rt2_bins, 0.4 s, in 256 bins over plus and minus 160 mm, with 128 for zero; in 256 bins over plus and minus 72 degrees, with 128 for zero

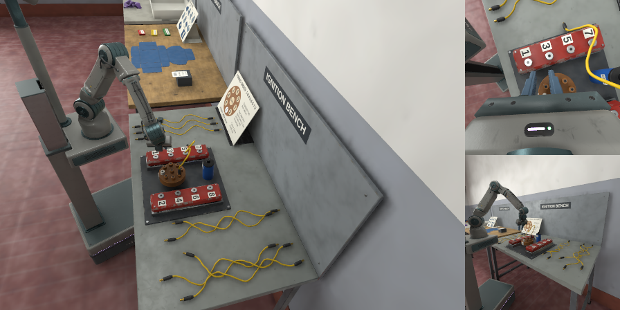R 269 -356 210, 28 41 -87, 84 -54 1, 24. Base. Camera -128 -1338 1210, 47 53 -71, 80 -59 9

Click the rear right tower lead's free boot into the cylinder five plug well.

0 167 155 123 113 136 200 198 128 128 128
